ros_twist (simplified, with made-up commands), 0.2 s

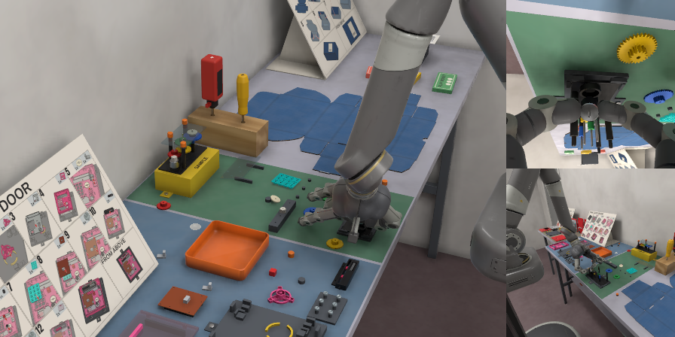R 421 -26 35, 16 -54 -83, 98 19 7, 15, tips 0 -22 157, 30 114 165, 0 17 159, -30 111 168. Base. Camera -36 1360 1002, 39 -77 -50, -89 -46 1

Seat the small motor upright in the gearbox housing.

twist: {linear: {x: -0.001, y: -0.001, z: 0.040}, angular: {x: 0.49, y: 0.07, z: -0.19}}
gripper: {position: 0.000}
thumb: {thumb_x: 0.000, thumb_y: 0.000, thumb_z: 0.000}
index: {index_x: 0.000, index_y: -0.024, index_z: 0.013}
middle: {middle_x: 0.000, middle_y: 0.000, middle_z: 0.000}
ring: {ring_x: 0.000, ring_y: -0.010, ring_z: 0.010}
cmd_vel: {linear: {x: 0.000, y: 0.000}, angular: {z: 0.00}}
